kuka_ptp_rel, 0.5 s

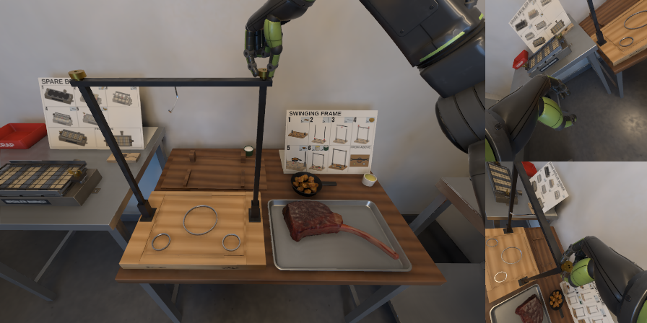R joints 109 18 -65 67 87 -89 12, 553 -39 1302, 1 -1 -100, 77 64 0, 4, tips 8 32 124, 23 58 124, 7 44 70, -10 42 61, -21 41 56. L joints 90 138 -89 113 104 -57 -23, 180 580 1024, -1 -2 -100, -100 -9 2, 42, tips 15 -18 124, 24 -75 125, 7 -76 125, -10 -40 66, -22 -39 60. Torso joints 458. Base. Head 0 41. Camera 105 3 1436, 76 0 -65, 0 -100 0

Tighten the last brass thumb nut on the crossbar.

R: PTP_REL {A1 -0.08, A2 0.27, A3 0.07, A4 0.14, A5 0.07, A6 0.01, A7 -0.11}
R: GRIP(13.8)
R: SET_thumb({thumb_x 3.6, thumb_y -12.3, thumb_z 1.7})
R: SET_index({index_x -5.4, index_y 12.6, index_z 3.1})
L: PTP_REL {A1 -0.11, A2 0.12, A3 0.17, A4 0.38, A5 -0.12, A6 0.04, A7 0.30}
L: GRIP(42.5)
